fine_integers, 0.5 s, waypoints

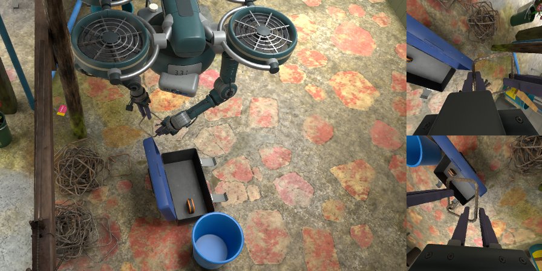R -16 -105 536, 9 24 -97, -66 -72 -24, 23. L 62 -56 504, -31 -35 -88, -61 -64 47, 7. Camera 1082 -290 2140, -50 22 -84, 20 97 14
-1560,-10483,53582,-26939,10307,-34,2266,6245,-5617,50382,24812,-9918,-2238,666

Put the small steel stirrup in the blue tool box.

-1738,-10753,54639,-26931,10343,-90,2962,6283,-5541,50483,24806,-9899,-2256,0
